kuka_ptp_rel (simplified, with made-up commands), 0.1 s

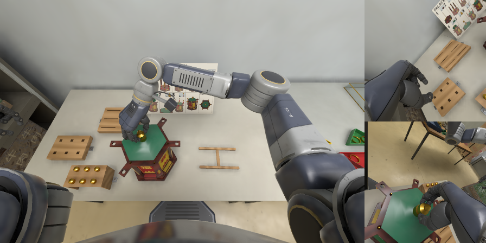R joints -3 80 -82 75 109 -76 -60, 343 150 289, 0 -1 -100, -68 73 -1, 20, tips 14 30 124, 24 64 125, 6 65 125, -9 40 61, -21 40 56. L joints 98 63 -49 83 80 -96 -43, 344 561 334, 0 1 -100, -96 26 0, 11, tips 15 -28 125, 15 -66 126, 6 -43 74, -10 -40 66, -21 -39 60. Torso joints 681. Base. Head 0 57. Camera 103 2 748, 54 0 -84, 0 -100 0

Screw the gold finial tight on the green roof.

R: PTP_REL {A1 2.49, A2 1.23, A3 -2.29, A4 5.06, A5 -4.60, A6 6.06, A7 12.56}
R: GRIP(5.1)
R: SET_ring({ring_x 0.0, ring_y 0.0, ring_z -1.7})
L: GRIP(10.6)
